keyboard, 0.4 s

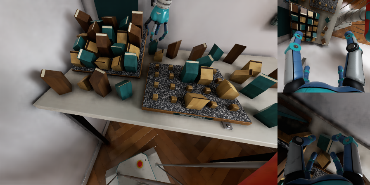R 83 186 559, -14 97 21, 90 22 -38, 58, tips 0 -36 123, 36 0 123, 0 36 123, -36 0 123. L -157 -233 260, 0 100 0, 76 0 -65, 126, tips 0 73 123, 73 0 123, 0 -73 123, -73 0 123. Base. Head -23 50. Camera 282, 0 77 64, 100 0 0

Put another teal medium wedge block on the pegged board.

R> a1 f33 s1 q1
